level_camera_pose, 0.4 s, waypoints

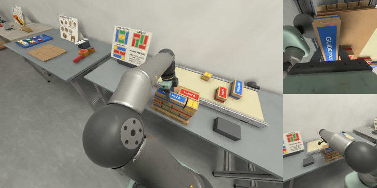R 170 429 341, 30 94 -17, 51 0 86, 55. Base. Camera 551, 0 78 63, 100 0 0
R543607335530594483551500586055 B500500500

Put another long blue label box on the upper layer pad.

R543607335529594483551500586070
